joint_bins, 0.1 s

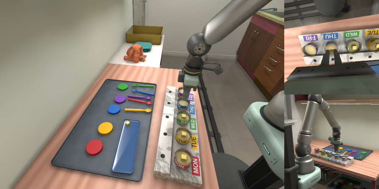R joints 9 15 2 127 -1 38 -1, 424 -48 98, 0 0 -100, 9 100 0, 14. Torso joints 475. Base. Camera 549 442 491, 10 -77 -63, -99 -13 1

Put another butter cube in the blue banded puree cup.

128 131 128 129 128 124 128 32 128 128 128 128
